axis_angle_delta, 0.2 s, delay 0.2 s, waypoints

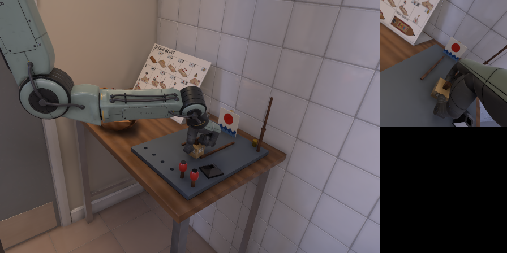R 586 45 885, -6 12 -99, 88 47 0, 23, tips 22 27 129, 23 85 130, 8 53 79, -13 49 72. Base. Camera 230 -644 1372, 38 80 -46, 92 -37 10

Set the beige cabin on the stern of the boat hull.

position: -2.0 3.0 5.0; rotation: 0.02 -0.08 -1.00 0.5; gripper: 0.9; thumb: 0.0 0.5 -0.2; index: 0.1 -0.6 -0.2; middle: 0.0 0.0 -0.3; ring: 0.0 0.1 -0.4
base: 0.0 0.0 0.0
